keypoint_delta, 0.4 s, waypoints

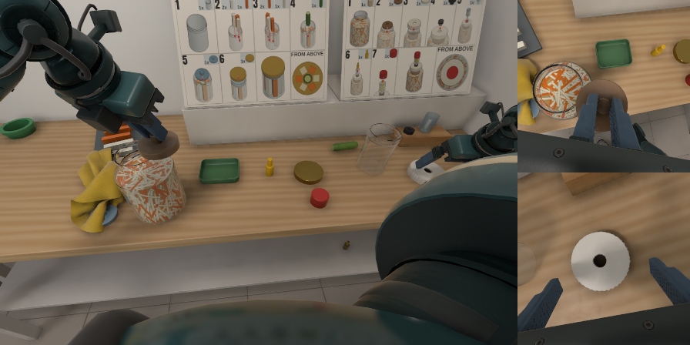R 480 409 436, 3 90 44, 100 0 -6, 110. L -178 226 324, 12 89 44, 96 1 -28, 17. Camera 475, 0 71 71, 100 0 0

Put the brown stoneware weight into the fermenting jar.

R500500500 L429504481475501508504501495
